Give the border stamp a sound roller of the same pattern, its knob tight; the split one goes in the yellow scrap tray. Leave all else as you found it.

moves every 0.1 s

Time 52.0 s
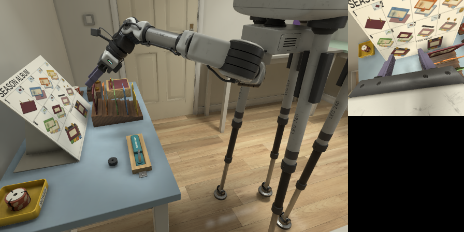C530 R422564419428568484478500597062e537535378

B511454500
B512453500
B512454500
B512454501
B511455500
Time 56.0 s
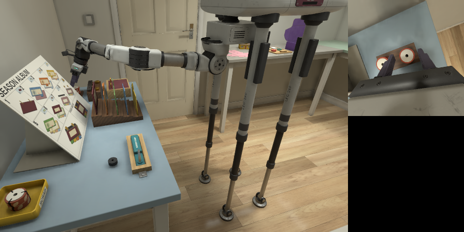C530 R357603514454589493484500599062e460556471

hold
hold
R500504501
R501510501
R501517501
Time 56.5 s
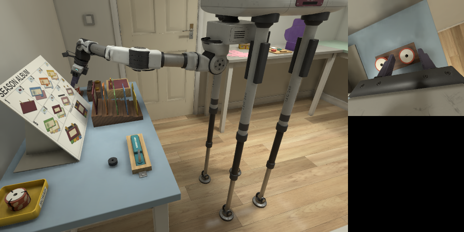C530 R357604514454589493484500599062e460557471

R501519500
R500517500
R500512500
R500506500
hold
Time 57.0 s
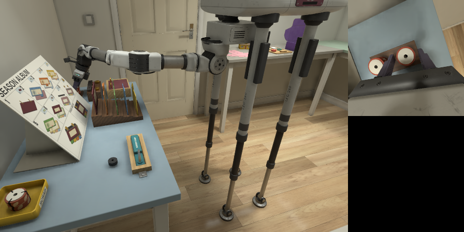C530 R357611514454589493484500599062e460560470

hold
R500500500500500500460
R500501500500500500460
R500500500500500500460
R500500500
R500500500500500500460
R500500500500500500490
R500499500500500500490
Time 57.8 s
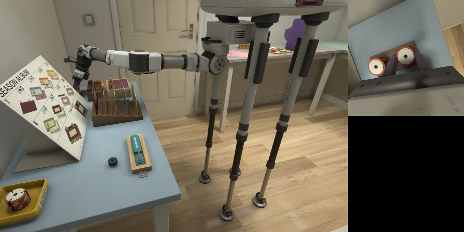C530 R357611514454589493484500599045e460560470

R500492500500500500490
R500482500
R501470500
R502462498500499500500
R508456492500498500500
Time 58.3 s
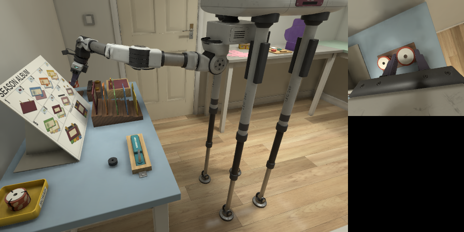C530 R357599513454589492483500599045e460555470

R515453485500497500500
R523453479500495499500
R527453475500494499500
R529456472500494499500
R530458470500494500500
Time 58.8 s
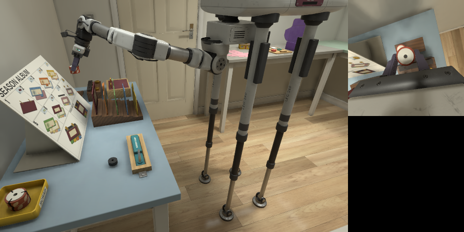C530 R370576502455589489475500597045e468542460

R532463467500493500500
R533468463500493500500
R535475458500493499500
R536481455500493499500
R536488453500494499500
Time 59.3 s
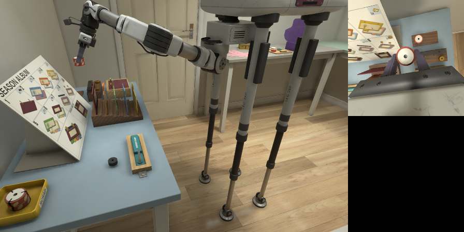C530 R387563483457588483464500593045e482533444

R536494452500494499500e536500464
R536498450500494500500
R536500450500494500500
R536501451500493500500
R536501452500493499500
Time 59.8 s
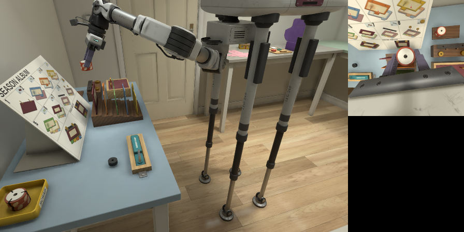C530 R405562459458588479454500589045e502533428

R535500452500494499500
R535500451500494499500
R536500451500494500500
R536500451500494500500
R536501451500494500500
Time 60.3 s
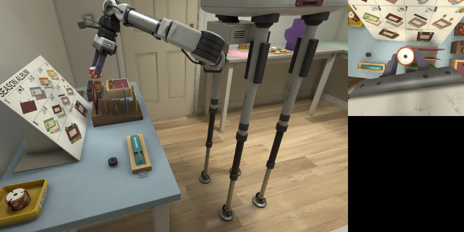C530 R424562435461589475445500584045e524536417

R536502452500494499500
R536505453500494499500e540513489
R536508454500494500500
R537513454500493500500
R537516456500493500500
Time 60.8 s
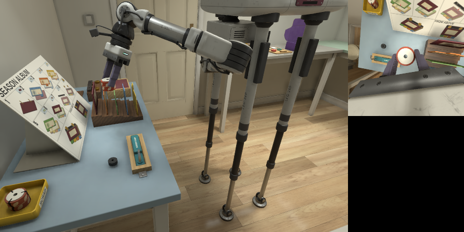C530 R442566412464589471437500577045e545542412

R537520458500493500500
R536525460500494500500
R536529462499494500500
R536532464500494500500
R535534466500493499500
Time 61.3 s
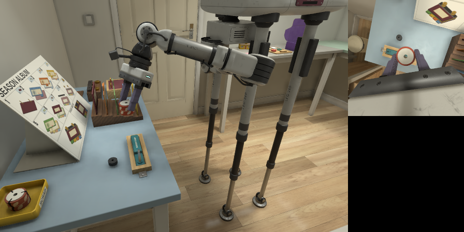C530 R459578395467589467429500571045e565552412

R534535467500494499500
R531533471500495500500
R528529475500495500500
R520521482500496500500
R513514488
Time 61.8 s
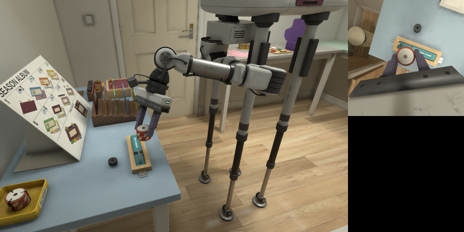C530 R474594381470589465423500564045e578562415

R506506494499499500500
hold
hold
hold
R496500494
R493500487
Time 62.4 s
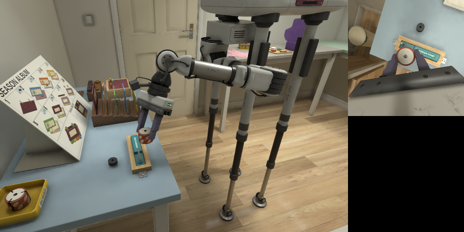C530 R475595379471589464423500564045e579563415

R490500481
R489500480
R491500484
R494500489
R497502495
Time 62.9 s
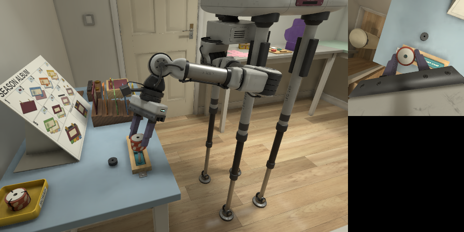C530 R471595372471589464423500564045e573562413

R499504498
hold
hold
hold
hold
R500503500
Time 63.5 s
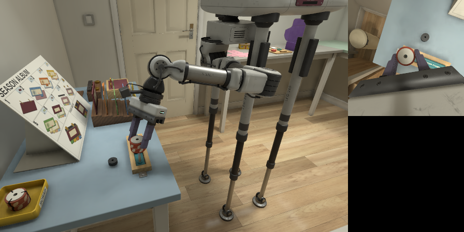C530 R471596371471589464423500564045e573563413

R501505500
R501506500
R500506500
R500506500
R500506500
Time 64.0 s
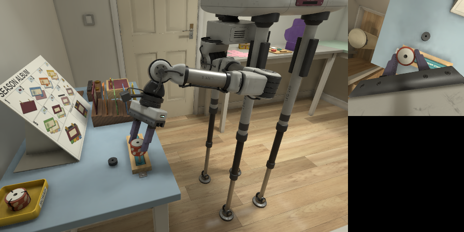C530 R471599371471589464423500564045e573564413

R500506500
R500506500
R500506500
R500505500
R500506500
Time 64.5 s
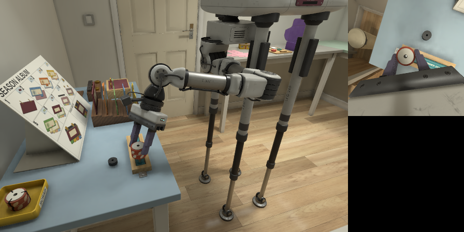C530 R471602371471589464423500564045e574566413

R500506500
R500506500
R500506500
R500506500
R500506500
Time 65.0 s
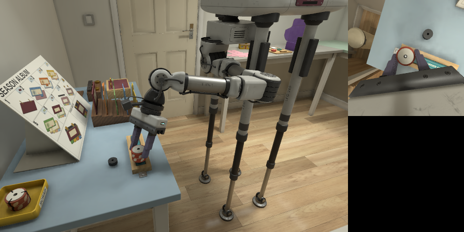C530 R471605371471589464423500564045e574568413

R500505500
R500506500
R500506500
R500506500
R500505501
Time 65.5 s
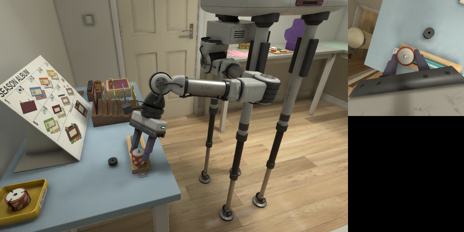C530 R471608370471589464423500564045e574569414

R500504501
R500503500
R500500500
hold
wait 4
R500500500500500500513
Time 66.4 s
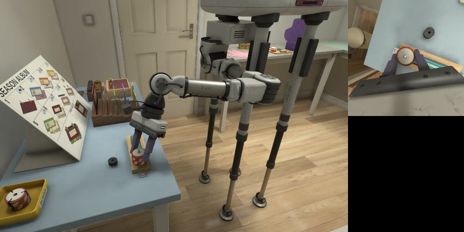C530 R471608371471589464423500564045e574569414

hold
hold
hold
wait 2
R500496500
R500489500
